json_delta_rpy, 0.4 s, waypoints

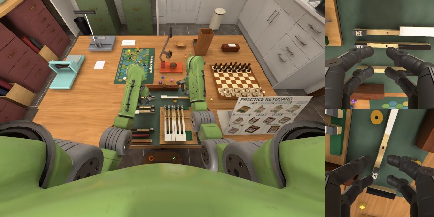R 571 -175 898, 0 0 -100, 95 30 0, 21, tips 18 -18 146, 18 18 147, -18 18 147, -18 -18 147. L 475 128 928, 0 0 -100, 0 100 0, 17, tips 18 16 147, 18 -17 147, -18 -16 147, -18 16 146. Base. Head 0 63. Camera 97 0 1562, 45 0 -89, 0 -100 0

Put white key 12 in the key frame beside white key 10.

{"right": {"position": {"x": 0.7, "y": 17.8, "z": -27.4}, "rotation": {"roll": 0.0, "pitch": -0.3, "yaw": -17.5}, "grip": 0.17, "thumb": {"thumb_x": 0.0, "thumb_y": -0.1, "thumb_z": 0.0}, "index": {"index_x": 0.0, "index_y": 0.3, "index_z": 0.1}, "middle": {"middle_x": 0.0, "middle_y": 0.3, "middle_z": 0.1}, "ring": {"ring_x": 0.0, "ring_y": -0.3, "ring_z": 0.1}}, "left": {"position": {"x": -0.1, "y": -0.3, "z": -0.1}, "rotation": {"roll": 0.1, "pitch": 0.1, "yaw": 0.1}, "thumb": {"thumb_x": 0.0, "thumb_y": -0.8, "thumb_z": 0.0}, "index": {"index_x": 0.0, "index_y": 0.4, "index_z": -0.1}, "middle": {"middle_x": 0.0, "middle_y": 0.1, "middle_z": 0.0}, "ring": {"ring_x": 0.0, "ring_y": 0.1, "ring_z": 0.0}}, "base": {"forward": 0.4, "left": -0.5, "turn_left": 0.0}, "head": {"pan": 0.0, "tilt": -0.2}}
